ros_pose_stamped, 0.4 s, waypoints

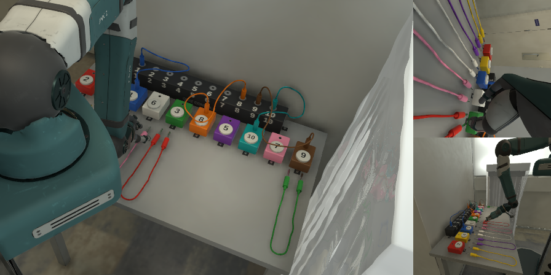R 379 268 784, 71 -3 -70, 9 99 6, 20, tips 15 23 124, 15 71 126, 6 44 74. Base. Camera -12 -411 1653, 46 48 -75, 79 -60 9
pose: {position: {x: 0.3790, y: 0.2683, z: 0.7840}, orientation: {x: 0.055, y: 0.921, z: 0.009, w: 0.385}}
gripper: {position: 0.0195}
thumb: {thumb_x: 0.0150, thumb_y: 0.0229, thumb_z: 0.1242}
index: {index_x: 0.0149, index_y: 0.0711, index_z: 0.1257}
middle: {middle_x: 0.0062, middle_y: 0.0437, middle_z: 0.0739}
base: {forward: 0.0000, left: 0.0000, turn_left: 0.000}

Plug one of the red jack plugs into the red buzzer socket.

pose: {position: {x: 0.3789, y: 0.2685, z: 0.7718}, orientation: {x: 0.053, y: 0.922, z: 0.009, w: 0.383}}
gripper: {position: 0.0194}
thumb: {thumb_x: 0.0153, thumb_y: 0.0224, thumb_z: 0.1244}
index: {index_x: 0.0145, index_y: 0.0707, index_z: 0.1252}
middle: {middle_x: 0.0061, middle_y: 0.0439, middle_z: 0.0748}
